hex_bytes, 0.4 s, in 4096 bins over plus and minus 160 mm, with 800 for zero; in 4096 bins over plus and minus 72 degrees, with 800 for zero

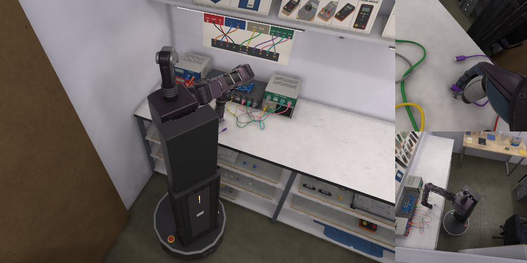R 118 1310 1231, 11 96 24, -29 26 -92, 12, tips 13 27 105, 17 51 106, 4 51 105, -10 52 102, -23 53 92. Base. Camera 2125, -2 76 65, 100 3 0

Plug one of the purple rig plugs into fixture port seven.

8007FA8057CC8007FEE267FF80F80180D7F8801800800800800800800800800800800800800
